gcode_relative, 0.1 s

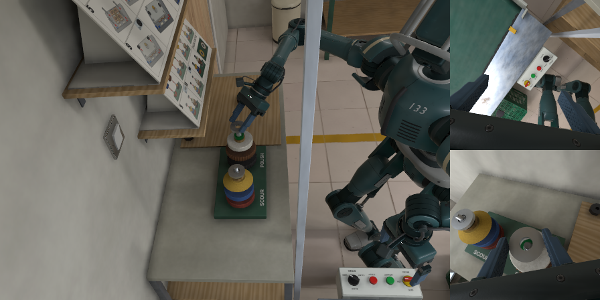R 552 -246 1016, 69 15 -71, 21 -98 0, 53. L 349 361 1012, 0 0 -100, 0 -100 0, 110. Base. Camera 781 654 1906, -13 -66 -74, -94 31 -12

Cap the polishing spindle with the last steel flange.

T1 G91 G1 X0.1 Y0.1 Z-6.3 A0.0 B0.0 C0.0 S43.4
